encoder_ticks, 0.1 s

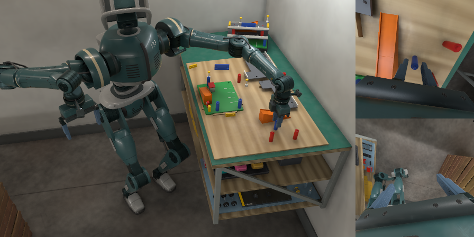R joints 26 109 -5 125 -64 98 -149, 287 -385 257, 0 0 -100, 0 -100 0, 110. L joints 87 38 -96 48 -87 82 -110, 603 369 55, 0 1 -100, 86 -52 -1, 34. Torso joints 345. Base. Camera 1222 -647 1071, -60 45 -66, 63 78 -4
2347,3284,1986,3466,1325,3159,355,110,3033,2475,956,2597,1055,2984,792,34,345,0,0,2048

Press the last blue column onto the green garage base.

2347,3284,1986,3466,1325,3159,355,110,3019,2470,955,2586,1054,2971,793,0,345,0,0,2048
